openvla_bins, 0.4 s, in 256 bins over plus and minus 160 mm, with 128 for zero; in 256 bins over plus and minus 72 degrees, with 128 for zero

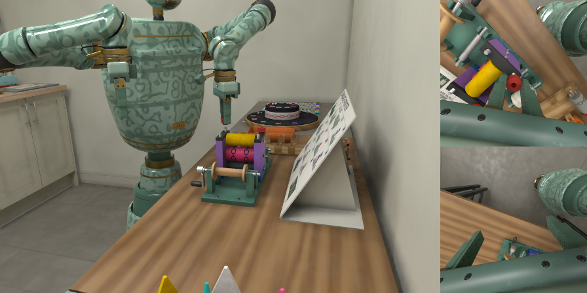R -255 -98 879, 3 95 30, -31 -28 91, 110. L 18 -86 1063, 3 95 30, -28 -28 92, 24. Base. Camera 424, -3 -95 -30

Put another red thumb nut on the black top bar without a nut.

128 128 128 128 128 128 255 129 138 131 128 128 128 45 128 128 128
